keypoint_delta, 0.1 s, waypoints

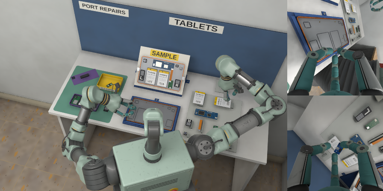R 441 1349 1048, 28 96 2, -96 28 -6, 31, tips 0 -22 145, 22 11 146, -21 11 146. L -55 1401 992, 80 60 6, 60 -80 5, 14, tips 0 15 147, 13 -7 146, -13 -8 147. Base. Camera 1499, 0 79 61, 100 0 0

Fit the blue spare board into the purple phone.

R500504492485503499512495500t500500500i496500499m504499498 L500499501497505498502498499i500500500m500500500 B500500500
